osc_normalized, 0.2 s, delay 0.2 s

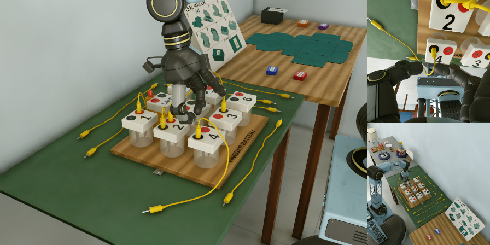R 507 162 166, -24 0 -97, -1 -100 0, 20, tips 0 -23 158, 30 124 158, 0 21 160, -30 124 158. Base. Camera 215 894 598, 35 -80 -50, -92 -40 0

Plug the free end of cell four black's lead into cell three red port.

[0.029, 0.305, -0.010, -0.016, -0.167, 0.370, 0.74, 0.000, 0.000, 0.000, 0.000, 0.000, 0.000, 0.000, 0.000, 0.000, 0.000, 0.000, 0.000, 0.000, 0.000, 0.000]
